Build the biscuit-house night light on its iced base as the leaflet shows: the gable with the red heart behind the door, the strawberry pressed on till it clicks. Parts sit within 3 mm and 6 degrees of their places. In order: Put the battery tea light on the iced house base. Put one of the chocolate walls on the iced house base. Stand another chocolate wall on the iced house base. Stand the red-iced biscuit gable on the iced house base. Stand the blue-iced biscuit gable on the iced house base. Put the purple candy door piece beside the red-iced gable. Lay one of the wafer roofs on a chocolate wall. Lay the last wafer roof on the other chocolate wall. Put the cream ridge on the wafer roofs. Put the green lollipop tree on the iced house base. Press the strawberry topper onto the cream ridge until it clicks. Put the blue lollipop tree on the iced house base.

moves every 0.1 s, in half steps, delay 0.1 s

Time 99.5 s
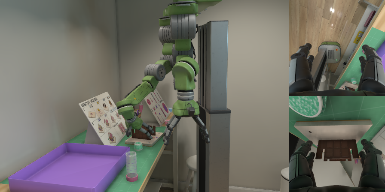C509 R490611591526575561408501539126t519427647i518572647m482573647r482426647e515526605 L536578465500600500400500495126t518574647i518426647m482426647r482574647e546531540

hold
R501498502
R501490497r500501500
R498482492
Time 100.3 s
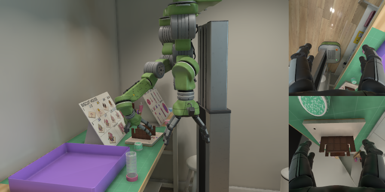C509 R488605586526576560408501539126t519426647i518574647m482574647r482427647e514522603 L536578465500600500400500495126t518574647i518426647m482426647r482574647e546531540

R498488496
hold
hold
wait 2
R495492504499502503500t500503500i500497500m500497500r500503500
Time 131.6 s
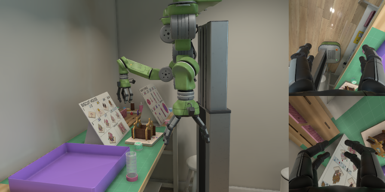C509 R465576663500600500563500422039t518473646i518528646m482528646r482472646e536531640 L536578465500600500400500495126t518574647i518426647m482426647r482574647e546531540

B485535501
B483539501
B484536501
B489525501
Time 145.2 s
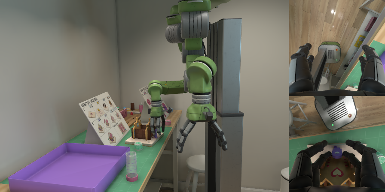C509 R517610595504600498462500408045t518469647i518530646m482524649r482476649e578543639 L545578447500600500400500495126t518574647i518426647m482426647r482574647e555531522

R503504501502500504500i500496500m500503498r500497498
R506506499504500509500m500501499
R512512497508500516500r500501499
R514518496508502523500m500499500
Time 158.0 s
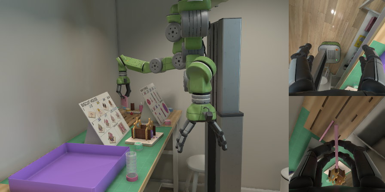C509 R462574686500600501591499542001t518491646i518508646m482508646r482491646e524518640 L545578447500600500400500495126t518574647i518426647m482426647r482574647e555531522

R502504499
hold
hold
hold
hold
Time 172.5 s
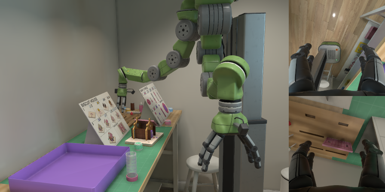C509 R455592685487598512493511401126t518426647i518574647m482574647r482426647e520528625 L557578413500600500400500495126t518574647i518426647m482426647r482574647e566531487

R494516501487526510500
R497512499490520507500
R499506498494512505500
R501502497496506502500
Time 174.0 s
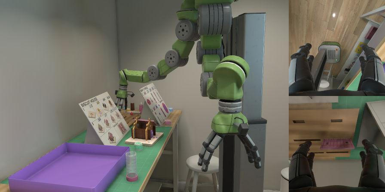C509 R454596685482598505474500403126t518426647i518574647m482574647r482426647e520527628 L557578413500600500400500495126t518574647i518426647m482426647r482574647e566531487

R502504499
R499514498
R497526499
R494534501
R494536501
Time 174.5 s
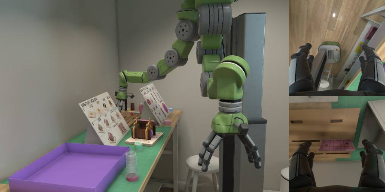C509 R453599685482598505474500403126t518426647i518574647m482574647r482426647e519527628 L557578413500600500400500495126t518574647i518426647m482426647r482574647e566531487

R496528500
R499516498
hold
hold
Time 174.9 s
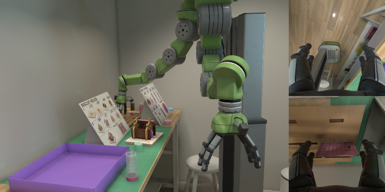C509 R452606685482598505474500403126t518426647i518574647m482574647r482426647e517525630 L557578413500600500400500495126t518574647i518426647m482426647r482574647e566531487

R502498499
hold
hold
Rt500506500i500495500m500494500r500506500
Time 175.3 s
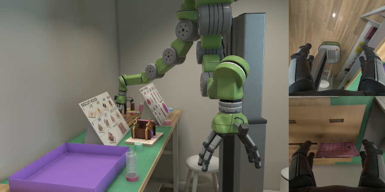C509 R452606685482598505474500403126t518426647i518574647m482574647r482426647e517525630 L557578413500600500400500495126t518574647i518426647m482426647r482574647e566531487

Rt500511500i500489500m500489500r500511500
Rt500504501i500495502m500495502r500505502
Rt500509503i500485504m500485504r500515504
Rt500517504i500473505m500470506r500530506
Rt500523503i500464503m500461504r500539504
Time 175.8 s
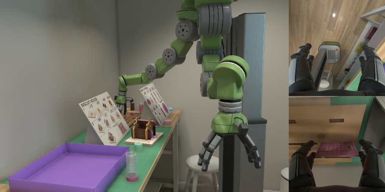C509 R452606685482598505474500403114t518435648i518565649m482569647r482431648e517525630 L557578413500600500400500495126t518574647i518426647m482426647r482574647e566531487

Rt500517501i500473500m500461503r500539503
Ri500485499
Rt500479496i500528495m500494498r500506498
Rt500480496i500533495
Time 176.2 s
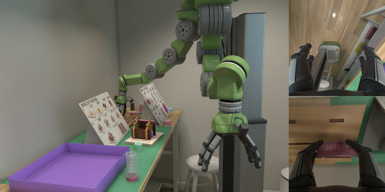C509 R452606685482598505474500403056t518458651i518530651m482567648r482433648e517525630 L557578413500600500400500495126t518574647i518426647m482426647r482574647e566531487

Rm500493498r500507498
Rm500491500r500509500
Ri500504499m500490501r500510501
Rm500489502r500511502
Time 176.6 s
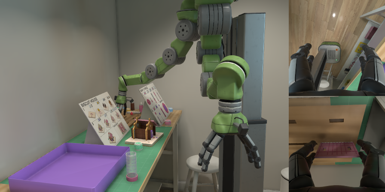C509 R452606685482598505474500403107t518438647i518561647m482568644r482432644e517525630 L557578413500600500400500495126t518574647i518426647m482426647r482574647e566531487

Rm500488503r500512502
Rm500487503r500513503
R501490497m500486504r500514503
R501478497m500485504r500515504
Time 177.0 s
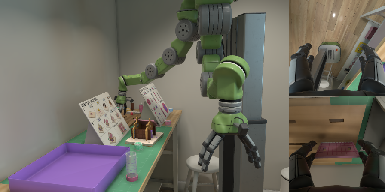C509 R452606685482598505474500403109t518438647i518562647m482568644r482432644e517525630 L557578413500600500400500495126t518574647i518426647m482426647r482574647e566531487

R504458498498506501500m500484504r500516504
R509438500494512501500m500483504r500517504
R517420503487520501500m500482504r500518504
R527406505481528502500m500481504r500519504
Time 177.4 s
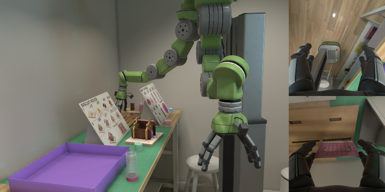C509 R453596685481598503468497405109t518438647i518562647m482568645r482433645e518526629 L557578413500600500400500495126t518574647i518426647m482426647r482574647e566531487

R533400504479532503500m500480504r500520504
R536400501477532502500m500479503r500521504
R533404495476532500500m500478503r500522503
R529410486475532498500m500477503r500523503
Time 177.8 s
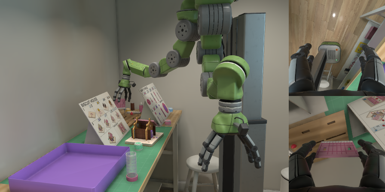C509 R459576686478597493448483417109t518438647i518562647m482567646r482433646e522523631 L557578413500600500400500495126t518574647i518426647m482426647r482574647e566531487

R526420470474530497500r500524503
R521428459474528497500m500476503r500525503
R517436446474528497500m500475503
R512444432471528496500m500474503r500526503
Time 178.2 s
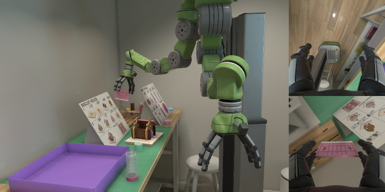C509 R464560679477595481431470434109t518438647i518562647m482567646r482433646e524519632 L557578413500600500400500495126t518574647i518426647m482426647r482574647e566531487

R510454422471528494500m500473503r500527503
R510468418471528494500m500472503r500528503
R513482414471528494500m500471502r500529503
R519494414471526494500m500470502r500530503
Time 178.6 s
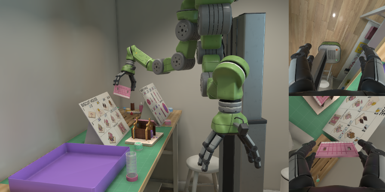C509 R465551663474591468418462457109t518438647i518562647m482567646r482433646e528518627 L557578413500600500400500495126t518574647i518426647m482426647r482574647e566531487

R523506412472526491500m500470502r500531503
R526518410472526491500m500469502r500532502
R530528409471526489500m500468502r500533502
R533536410471526489500r500534502e546530443
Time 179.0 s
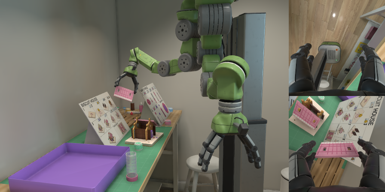C509 R470553644471585457410461482109t518438647i518562647m482567645r482433646e535521617 L557578413500600500400500495126t518574647i518426647m482426647r482574647e566531487

R535542411473526489500m500467502r500534502
R537550410474526486500m500466502r500535502
R539552409474526486500m500465502r500536502
R539554409473524484500m500464502r500537502
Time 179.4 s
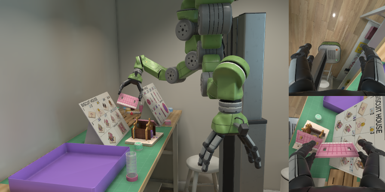C509 R477562625469579447406468508109t518438647i518562647m482567645r482433645e545530604 L557578413500600500400500495126t518574647i518426647m482426647r482574647e566531487

R540556411474524481500m500463502r500538502
R541558412477522480500
R543556418479520479500m500462502r500539501
R541554428481518478500m500461501r500540501
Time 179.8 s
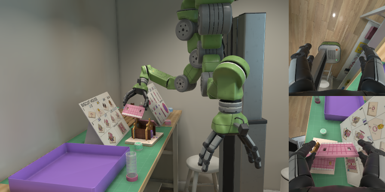C509 R485574605469573439406484529109t518438647i518562647m482567645r482433646e557541591 L557578413500600500400500495126t518574647i518426647m482426647r482574647e566531487

R534546444486514480500m500460501r500541501
R522530463493508486500m500459501
R514516482496504491500r500542501
Rm500458501
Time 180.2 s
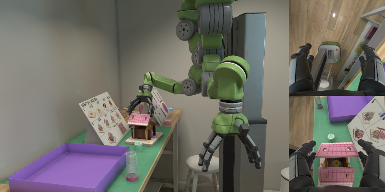C509 R492583595473572436408499538109t518438647i518562647m482567645r482433646e565545583 L557578412500600500400500495126t518574647i518426647m482426647r482574647e566531487

R502502499r500543501
Rm500457501
Rm500456501r500544501
hold
R501502502m500455501r500545501
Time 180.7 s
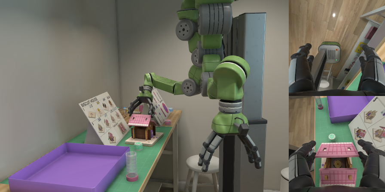C509 R492583594473572436408500539109t518438647i518562647m482567645r482433646e565545583 L557578413500600500400500495126t518574647i518426647m482426647r482574647e566531487

R502510504
R503520505503502501500m500454501r500546501
R502526508
R502528508
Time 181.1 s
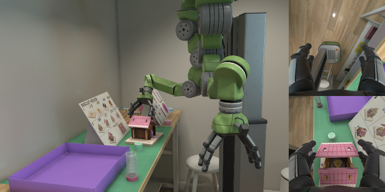C509 R492586595473572437408500539109t518438647i518562647m482567646r482433646e565548583 L557578413500600500400500495126t518574647i518426647m482426647r482574647e566531487

R502526510
R504520509
R504514509
R506512508
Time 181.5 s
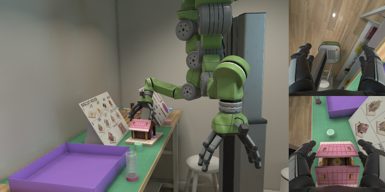C509 R492592597472572437408500539109t518438647i518562647m482567646r482433646e565551583 L557578413500600500400500495126t518574647i518426647m482426647r482574647e566531487

R505512506
R503508505
hold
hold
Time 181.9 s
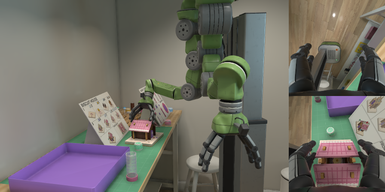C509 R493594598473572437408500539109t518438647i518562647m482567646r482433646e564552583 L557578413500600500400500495126t518574647i518426647m482426647r482574647e566531487

R503500501
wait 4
R501502502
hold
R501502502
hold
hold
Rt500498500i500502500m500498501r500502501e500508500
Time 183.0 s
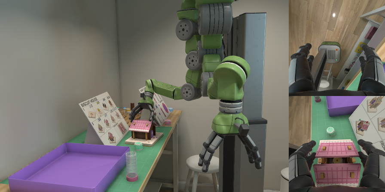C509 R493594598473572437408500539109t518438647i518562647m482567646r482433646e564552583 L557578412500600500400500495126t518574647i518426647m482426647r482574647e566531487

Rt500487496i500513497m500509498r500492498
Rt500477491i500527491m500523492r500478492
Rt500470485i500534485m500530486r500470486
Rt500474485i500527485m500526485r500473485
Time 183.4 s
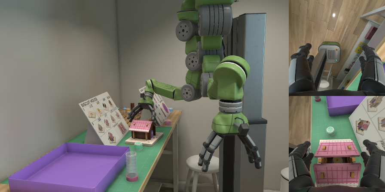C509 R493594598473572437408500539126t518420641i518581642m482582642r482419642e564553583 L557578413500600500400500495126t518574647i518426647m482426647r482574647e566532487

Rt500485489i500515489
Rt500494494
hold
Rt500499499
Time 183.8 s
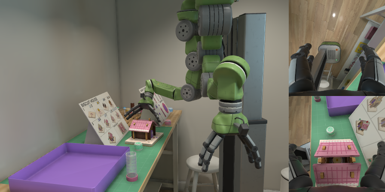C509 R493594598473572437408500539126t518400627i518602629m482601629r482398629e564553583 L557578413500600500400500495126t518574647i518426647m482426647r482574647e566531487

R503494505t500505505i500494504m500494504r500506504
R506486513t500511510i500488508m500488508r500512508
R508480518498496501500t500512509i500487508m500487508r500512507
R506480522496492502500t500512509i500489508m500489507r500511507
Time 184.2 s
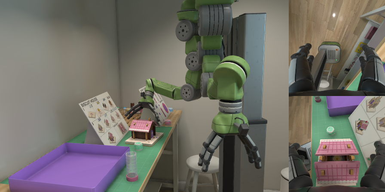C509 R494592600473572437408500539126t518407634i518594634m482594634r482406634e564552584 L557578413500600500400500495126t518574647i518426647m482426647r482574647e566531487

R503482525495490504500t500512508i500491506m500491506r500509506
R502480528495488504500t500510507i500488508m500488508r500512508
R491478542502480508500t500510506i500485507m500487508r500513508
R477474555508472512500t500509504i500486505m500487506r500513506
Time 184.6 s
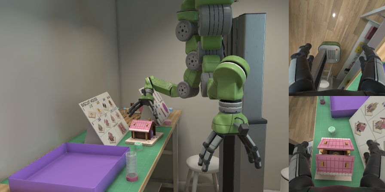C509 R494588606476570432405498531126t518421644i518581643m482581643r482418642e560549588 L557578413500600500400500495126t518574647i518426647m482426647r482574647e566531487

R468476564516470515500t500508502i500488502m500486502r500513503e450444559
R463480568520472515500t500506501i500489501m500488501r500512501
R460486570525476515500t500504500i500488500m500489500r500511500
R458484566526476514500t500504500i500489500m500489500r500511500
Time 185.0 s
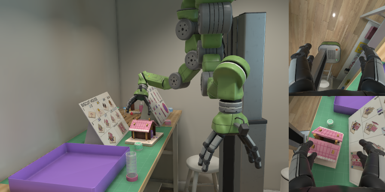C509 R487584620483575436402485509117t518431647i518564647m482564647r482435647e549538600 L557578413500600500400500495126t518574647i518426647m482426647r482574647e566531487

R459484563528476513500t500507500i500489500m500489500r500511500
R462484564530476512500t500510500i500488500m500489500r500511500
R464482564527476511500t500510500i500488500m500489500r500511500
R465480563527474511500t500509500i500489500m500489500r500511500
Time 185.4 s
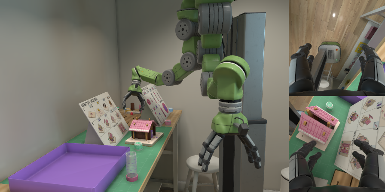C509 R478581634486585449404476487093t518441647i518550647m482551647r482448647e541534609 L557578413500600500400500495126t518574647i518426647m482426647r482574647e566531487

R467478562527474510500t500509500i500488500m500489500r500511500
R471478560526472508500t500509500i500488500m500489500r500511500
R475476560526472508500t500509500i500490500m500488500r500512500
R480474560526472508500t500510500i500495500m500495500r500505500
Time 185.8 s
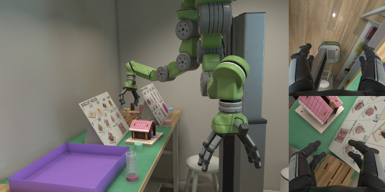C509 R471577648489592463410475463068t518452647i518536647m482538647r482462647e533528616 L557578413500600500400500495126t518574647i518426647m482426647r482574647e566531487

R483472563525470506500t500510500i500497500m500495500r500505500
R486474564523470502500t500510500i500498500r500503500
R489476567523470502500t500502499i500495499m500495499r500505499
R492476568523470502500t500509497i500485496m500484496r500516496
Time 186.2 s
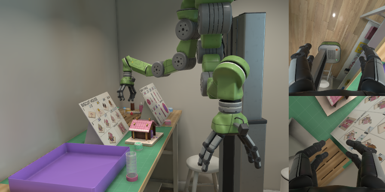C509 R467572662493597477422480441051t518464647i518532647m482532647r482468647e526522621 L557578413500600500400500495126t518574647i518426647m482426647r482574647e566531487

R497474570524468500500t500504500i500501500m500500499r500501500
R504476569523468498500t500509499i500493499m500493499r500508499
R510478564521472497500t500500501i500507502m500508502r500493502
R514478558518476496500i500505501
